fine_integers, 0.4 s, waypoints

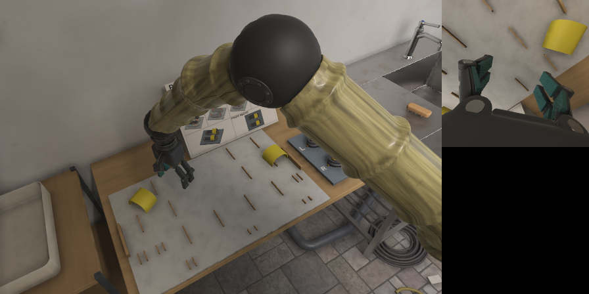R 823 -337 111, 0 -1 -100, 99 -13 0, 90. Base. Camera 392 133 853, 33 -62 -71, -91 -41 -7
82273,-33700,11092,23551,20732,-125,8999,0,0,0

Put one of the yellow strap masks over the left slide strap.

92486,-25937,9075,23039,21229,-4,9000,3,15,1
